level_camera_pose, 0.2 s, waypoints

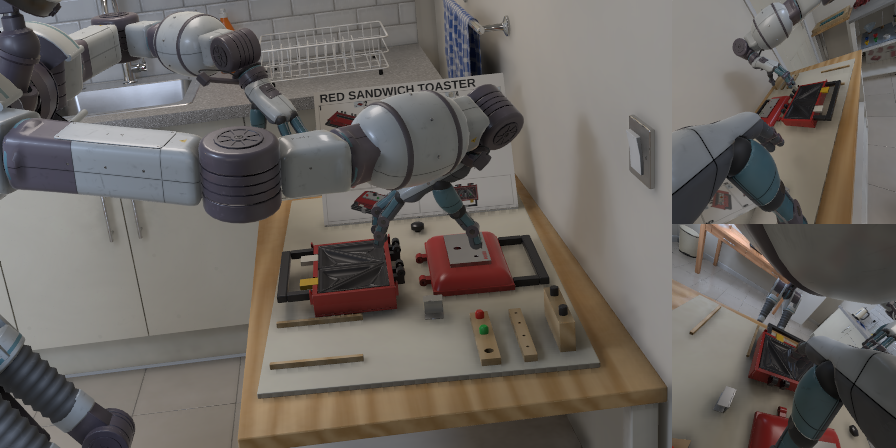R 86 640 1553, -1 100 7, -96 -3 28, 119, tips 22 -27 144, 30 143 146, 6 143 147. L -184 575 1936, 0 100 0, -73 0 68, 115, tips 22 10 153, 30 -125 155, 6 -126 155. Base. Camera 754, -4 35 93, 99 11 0
R522660638499600507404497528119t500500500i500500500m500500500 L454644734500600500427500568115t500500500i500500500m500500500 B500500500

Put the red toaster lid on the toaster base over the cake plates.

R527661643499600506401498514119
